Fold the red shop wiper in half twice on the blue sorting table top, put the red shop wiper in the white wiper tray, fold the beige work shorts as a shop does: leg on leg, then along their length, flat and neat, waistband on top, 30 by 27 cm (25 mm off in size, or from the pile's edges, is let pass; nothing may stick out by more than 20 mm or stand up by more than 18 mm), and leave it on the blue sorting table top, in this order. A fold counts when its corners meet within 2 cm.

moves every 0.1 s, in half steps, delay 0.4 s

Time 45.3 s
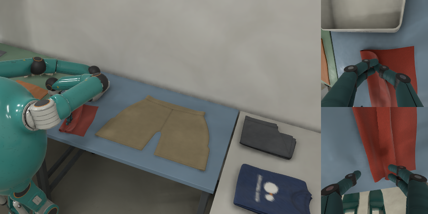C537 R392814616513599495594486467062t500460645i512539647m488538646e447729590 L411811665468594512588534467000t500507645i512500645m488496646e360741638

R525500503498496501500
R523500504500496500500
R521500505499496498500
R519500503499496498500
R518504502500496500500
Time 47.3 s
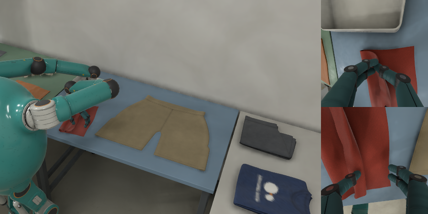C537 R415817617513599496595486474062t500460645i512539647m488538646e461728578 L411811665468594512588534467000t500507645i512500645m488496646e360741638

R506500500
R504500500
hold
hold
hold
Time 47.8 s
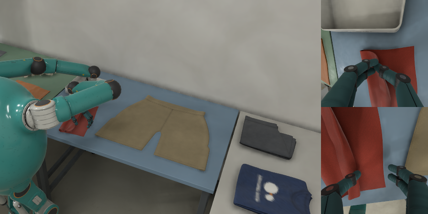C537 R419817616513599496596486474062t500460645i512539647m488538646e463728576 L411811665468594512588534467000t500507645i512500645m488496646e360741638

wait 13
R501498497 L502504499499500498500
R501494497501500502500 L504508500
R503488497 L506512500501500497500
R506484493501500504500 L507514497502500495500
R505482490500500504500 L510518498502500495500
R504480488500500504500 L511520500502500495500
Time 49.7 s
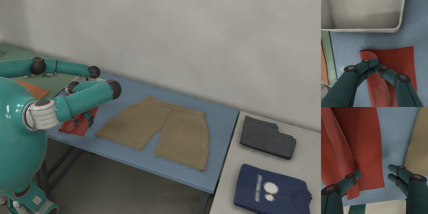C537 R419816616513599496596487474062t500460645i512539647m488538646e464728576 L412812665469594512588533467000t500507645i512500645m488496646e360742637

R506480487502500506500 L512518497502500493500
R505482485502500506500 L514514499502500493500
R503484486501498504500 L514510499502500493500
R503484486502496506500 L514506499503500492500
R502484484500496506500 L515504500503500492500
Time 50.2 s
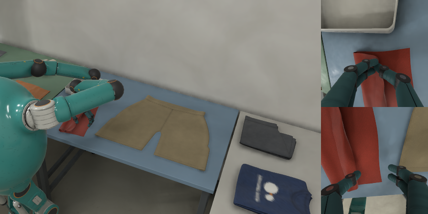C537 R420812613509600497596491474062t500460645i512539647m488538646e468725571 L415816664473595513590530468000t500507645i512500645m488496646e360744637

R502486482500494504500 L517504500504500494500
R501488480501494504500 L516504498504500494500
R501488480502494506500e511486479 L515504500503500492500
R499490481501494504500 L513502501503500492500
R498492484501496504500 L513502501504502494500
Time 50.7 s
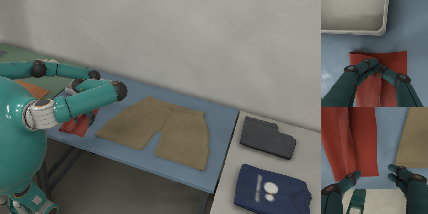C537 R421807609504600498597495477062t500460645i512539647m488538646e471722565 L419818664479597516592525469000t500507645i512500645m488496646e361745635

R499494487500498504500 L511502502
R498496490499498503500 L508500499501500497500
L504500499
R500500500
hold
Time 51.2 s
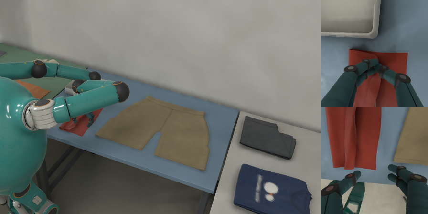C537 R421805604500600500598500481062t500460645i512539647m488538646e474719560 L423819665484597519593521469000t500507645i512500645m488496646e362745635

hold
L502496499t500473483i500518489m500523487
L502494499499500498500t500484490i500508494m500512493
L502490499499500496500t500505498i500487500m500492498
L502486499499500496500t500521501i500474502m500478500
L504480499499502496500t500525502i500471502m500475501
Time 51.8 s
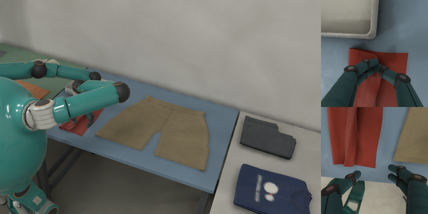C537 R421805604500600500598500482062t500460645i512539647m488538646e474719560 L423819664485597520593520469000t500507645i512500645m488496646e361745635

L501480497496502495500m500479502
L500480500496500495500t500509500i500490500m500490500
L502480499496500495500t500502500m500497500
L501480497
L501480497497502497500
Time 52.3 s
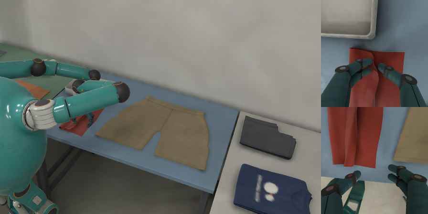C537 R421805604500600500598500482062t500460645i512539647m488538646e474719560 L424815664489598518593517468032t500526645i512477646m488476646e358742639

L500480500496500495500
L500480500496500495500
L500482500496500495500
L500482500
L500486500499500498500
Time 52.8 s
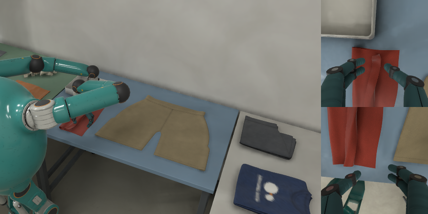C537 R421805604500600500598500482062t500460645i512539647m488538646e474719560 L425809664493599515594512467043t500530645i512471646m488471646e355740642

L500492500499502498500
L500496500
L500500500497500499500
hold
hold
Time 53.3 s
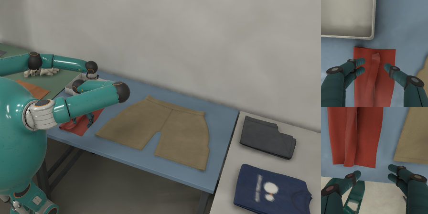C537 R421805604500600500598500482062t500460645i512539647m488538646e474719560 L425805664497599513594508467043t500530645i512471646m488471647e353738645

hold
B502495500
B506487500
B511480500
L506502500501500502500 B514474500
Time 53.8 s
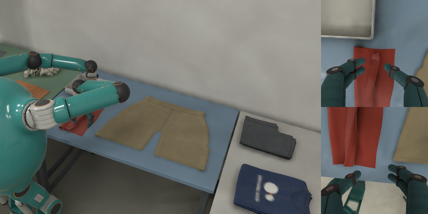C537 R421805604500600500598500482062t500460645i512539647m488538646e474719560 L425805664497599512594507466043t500530645i512471646m488471647e353738645

B514471499
B513472499
B512477500
B509484500
B504492500
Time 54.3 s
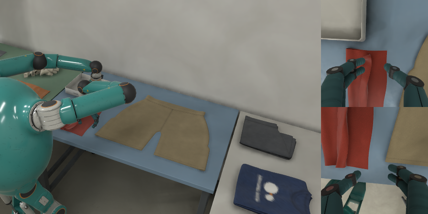C537 R432805603500600500598500482062t500460645i512539647m488538646e487719559 L436805663497599512594507466043t500530645i512471646m488471647e366738644

hold
hold
hold
hold
hold
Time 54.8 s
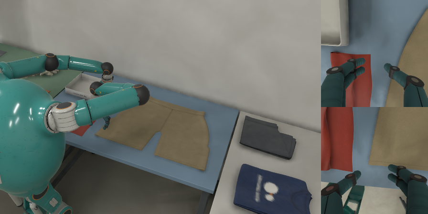C537 R443805602500600500598500482062t500460645i512539647m488538646e496719558 L447805662497599512594507466043t500530645i512471646m488471647e375738643

hold
hold
R492500501500502500500t500506500i500494499m500494500 L496500501t500496500i500504500m500504500
R484502502t500512500i500488499m500488500 L494502502497500499500t500492498i500505499m500506499
R473502502500504500500t500512500i500488499 L490504502496500500500t500497500i500503500m500503500
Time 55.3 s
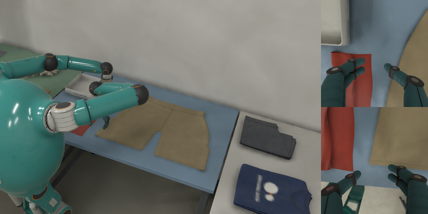C537 R442805602500600500598500482062t500460645i512539647m488538646e495719558 L446805662497599512594507466043t500530645i512471646m488471647e374738643

R465504503500508500500t500503500i500497500m500498500 L486502501496500500500t500493498i500505499m500505499
R459506505500508500500t500513497i500490498m500490498 L484504504493500498500t500485496i500512497m500512497
R455510507500508500500t500502500i500499500m500499500 L484510504493500498500t500497500i500502500m500503500
R457512506500510500500t500513497i500490498m500490498 L482514503493500498500t500505502i500497501m500497501
R458514503500510500500t500497501i500500501m500500501 L482514503493500498500t500510503
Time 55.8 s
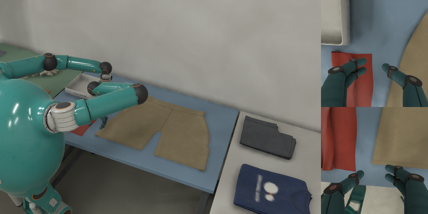C537 R437805602500600500598500479041t500471645i512529646m488529646e493721562 L444805662497599510594506466034t500525645i512475646m488475646e372738645

R459516505503510501500t500506499i500495500m500495500 L484514504493500498500
R462516506503510501500t500494501i500503501m500503501 L484516504493500498500
R464518506500508500500t500496501m500502501 L486518503495500498500
R465520505500504500500 L486520503495500498500
R470524505500502500500 L486524501
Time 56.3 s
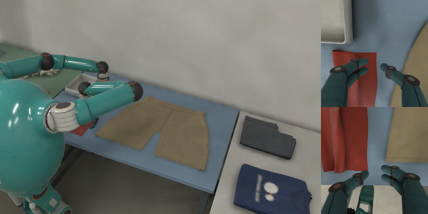C537 R426808604500600499596500470028t500478644i512523646m488523646e487725572 L440808663499600504594502466031t500524645i512476646m488476646e367741648

R474524506e478514521 L489524500
R482520503 L492520501
R488514503 L494514502
hold
L500502500
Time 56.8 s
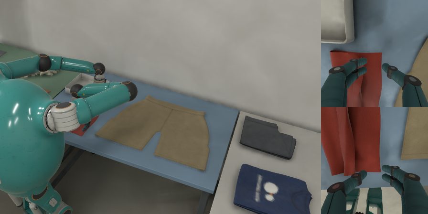C537 R416814605500600500594500465034t500474645i512525646m488525647e480730579 L436814663500600500594500466034t500526645i512475646m488475646e363744650

R500500500
hold
hold
R500506500 L498506501501500502500
R498512501499500498500 L497512499
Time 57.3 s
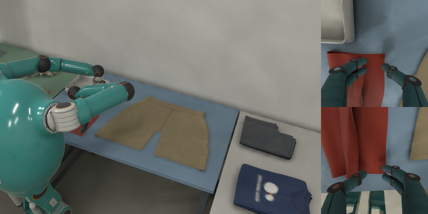C537 R414816606500600500594500465034t500474645i512525646m488525647e479732580 L435816664500600500594500466034t500526645i512475646m488475646e362745650

R498518501 L497518499501500504500
R500518500499500498500 L496518500
R500518500 L496518500501500504500
R498516501499500498500 L496514501
R500510500 L498512501
R502510499
R502508499t500498501 L498510501501500502500
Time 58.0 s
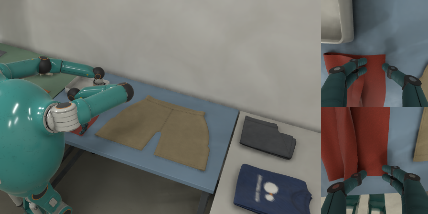C537 R414820606501600499594499465034t500474645i512525646m488525647e477734581 L434820664498600501594502466034t500526645i512475646m488475646e363747649

R502506499 L496508501t500502501
R502504499t500498502 L496506501
Ri500500501
Rt500497502 L498506501
Lt500502501
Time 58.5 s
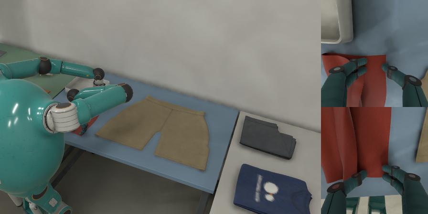C537 R413821606501600499594498465033t500475645i512525646m488525647e477735581 L434820664498600501594503465033t500525645i512475646m488475646e364747649

hold
Rt500496501 Lm500500501
Rt500503501i500495500m500495500 Lt500498501i500503500m500504500
Rt500505500i500494500 Lt500496500i500504500m500505500
R502504499m500494500 L498506501m500505500
Rt500506500i500494500m500494500 Lt500495500i500504500m500505500
Rt500505500i500494500m500494500 Li500504500m500505500
Rt500505500i500494500m500494500 Lt500496501i500504501m500505500
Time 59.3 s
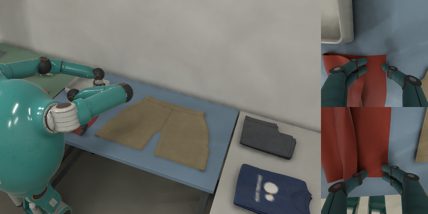C537 R413821606501600500594499465029t500477646i512522647m488522647e477735581 L434820664498600501594503465030t500524645i512477646m488477647e363747649

R502506499t500505500i500494500m500494500 Lt500496500i500504500m500505500
Rt500505500i500494500m500494500 Lt500496500i500505500m500505500
Ri500494500m500494500 Lt500496500i500506500m500505500
Rt500504501i500494500m500494500 Lt500496501m500505500
Rt500500501i500494499m500494499 L498506501t500497501i500505500m500505500
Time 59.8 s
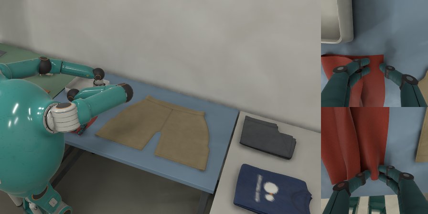C537 R413821606502600499594498465013t500485645i512514647m488514647e477735581 L434820664498600501594503465018t500518645i512482647m488484647e364747649

Rt500500499i500493499m500493499 L498508501t500496501i500506500m500505500
R502506499t500500499i500493499m500493499 Lt500495500i500506500m500505500
Ri500493500m500495500 Li500506500m500506500
Ri500494499m500495500 Lt500495500i500506499m500506499
Rt500502500i500498499m500499500 L498508501i500506499m500506499
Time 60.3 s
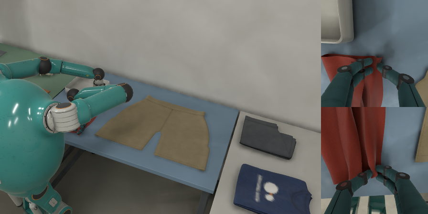C537 R413821606502600499594498465004t500487646i512509647m488507647e477735581 L434820664497600502594503465006t500513645i512489647m488491647e364747649

Rt500508497i500495497m500495497 L498508501t500501500i500506499m500502499
Rt500513495i500491496m500492496 L498508501t500499500i500504500m500503499
Rt500514494i500490495m500491495 L498506501t500494497i500505497m500507497
Rt500512495i500491496m500492496 Lt500488496i500508496m500510496
Lt500485493i500511494m500512494
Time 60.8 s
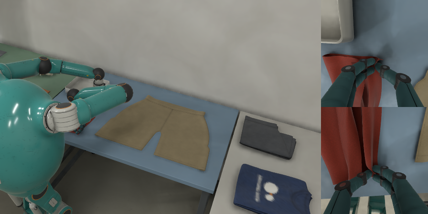C537 R413821606502600499594498465000t500487645i512503646m488502646e477735581 L434820664497600502594503465000t500509646i512494648m488493648e364747649

R501506497
Lm500511495
L500508500
hold
hold
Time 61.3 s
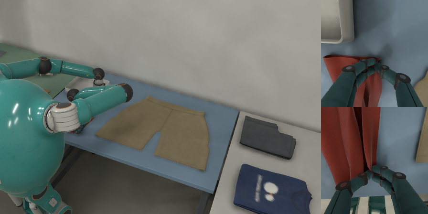C537 R413821606502600499594498465000t500488645i512502646m488501646e477735581 L434820664497600502594503465000t500508645i512494647m488496646e364747649

hold
hold
hold
hold
L498506501
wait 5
R501500497 L501504502
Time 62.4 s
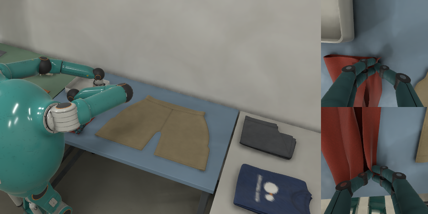C537 R413821606502600500594498465000t500488645i512502646m488501646e477735581 L434820664497600501594503465000t500508645i512495647m488496646e364747649

R501496497 L501498502
R499490498500500500500 L498492501499500498500
R499486498 L498488501
R499482498 L499482503499500498500
R497478499 L498480501499500498500
R496474500501500502500 L498476501499500498500
R496470500 L499472503499500498500
R497468499 L498468501499500498500
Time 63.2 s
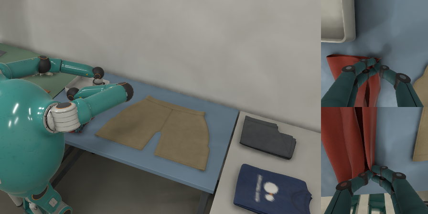C537 R414818606502600500594498465000t500489645i512502645m488500645e478733581 L433817664498600501594502465000t500508645i512495647m488501645e362745650

R496466500 L496466501
R493464498 L494464502499498498500
R491462499 L494464500
R489462500499500503500 L494462500
R488462498 L492462501
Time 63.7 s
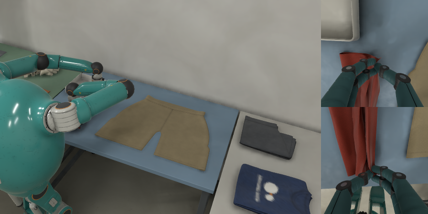C537 R413809606501600500594499465000t500489645i512502645m488500645e478727581 L433809664500600500594501465000t500508645i512495647m488501645e360741652

R488462498 L490462502
R489464500 L490460502
R489464500 L492460501
R490462497 L492462501
R490462497 L492462501
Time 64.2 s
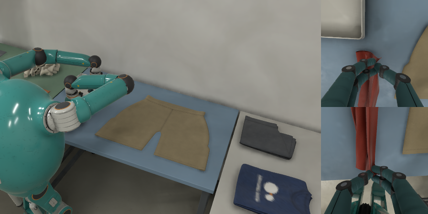C537 R410798606500600500594500465000t500489645i512502645m488500645e478721581 L431799663500600500594500466000t500508645i512495647m488501645e356736655

R491462499e492470501 L494460502
R494462500 L497460503
R496462500 L496460501
R497462499 L498460501
R499460498 L501460502
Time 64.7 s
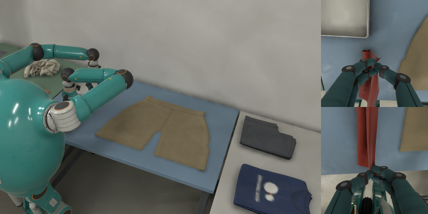C537 R407788606500600500594500465000t500489645i512502645m488500645e476714581 L428788663500600500594500466000t500508645i512495647m488501645e354730656

R499462498 L501460502
R501462497 L503460501
R501462497 L503460501
R501462497 L504460499
R503462497 L502462499
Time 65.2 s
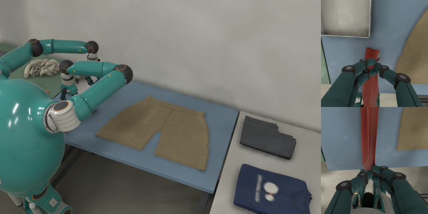C537 R407777606500600500594500465000t500489645i512502645m488500645e476708580 L428777663500600500594500466000t500508645i512495647m488501645e353724657

R503462497 L504462500
R503466497 L504464500
R502468495 L504468499
R502472495 L504472499
R501476497 L504476499
